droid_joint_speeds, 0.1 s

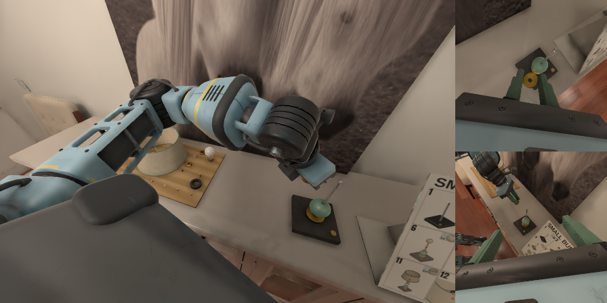R joints 98 59 -18 107 -63 94 -27, 407 -277 467, 36 75 -56, 93 -22 31, 110. L joints 114 31 -83 123 -114 79 64, 466 28 216, 51 -29 -81, -50 -87 0, 27. Torso joints 461. Base. Head 35 41. Camera 148 49 507, 62 44 -65, 58 -82 0

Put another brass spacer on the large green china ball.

[-0.01, 0.00, 0.00, 0.00, 0.00, 0.00, 0.00, 0.00, 0.08, -0.48, 0.05, -0.53, 0.14, 0.04, -0.19, 1.00, 0.001, 0.000, 0.000, 0.00, 0.00, 0.00]
